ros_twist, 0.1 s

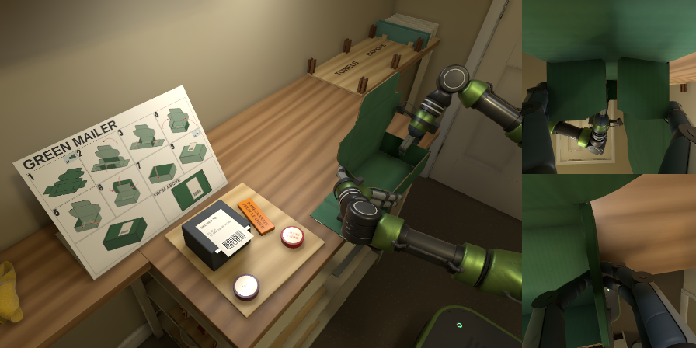R 557 -127 43, 16 -12 -98, -2 -99 11, 4, tips 0 -26 143, 12 -5 144, -12 -5 144. L 560 101 53, 4 -92 -39, 100 0 10, 126, tips 0 88 137, 12 -84 142, -12 -85 141. Base. Camera 317 808 720, 49 -54 -68, -74 -68 1

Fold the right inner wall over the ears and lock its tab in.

right_twist: {linear: {x: -0.007, y: -0.006, z: 0.010}, angular: {x: 0.00, y: 0.00, z: 0.00}}
right_gripper: {position: 0.000}
right_thumb: {thumb_x: 0.000, thumb_y: -0.070, thumb_z: 0.010}
right_index: {index_x: 0.000, index_y: 0.060, index_z: 0.030}
right_middle: {middle_x: 0.000, middle_y: 0.060, middle_z: 0.030}
left_twist: {linear: {x: 0.000, y: 0.000, z: 0.000}, angular: {x: 0.00, y: 0.00, z: 0.00}}
left_gripper: {position: 0.126}
left_thumb: {thumb_x: 0.000, thumb_y: 0.000, thumb_z: 0.000}
left_index: {index_x: 0.000, index_y: 0.000, index_z: 0.000}
left_middle: {middle_x: 0.000, middle_y: 0.000, middle_z: 0.000}
cmd_vel: {linear: {x: 0.000, y: 0.000}, angular: {z: 0.00}}
